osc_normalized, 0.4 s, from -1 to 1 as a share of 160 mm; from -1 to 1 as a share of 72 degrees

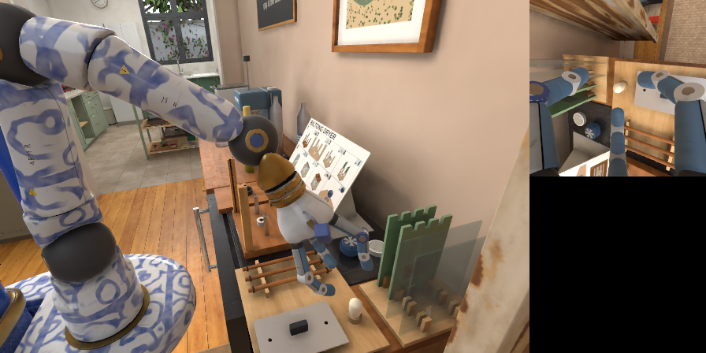R 487 -180 201, 42 -31 -85, -74 42 -52, 60, tips 0 -45 147, 30 17 147, -30 17 147. Base. Camera 303 -470 539, 21 87 -44, 96 -27 -6

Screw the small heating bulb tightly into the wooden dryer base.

[0.138, 0.088, -0.192, 0.116, 0.008, -0.060, 0.56, 0.000, 0.058, -0.010, -0.049, -0.029, -0.022, 0.049, -0.029, -0.022, 0.000, 0.000, 0.000]
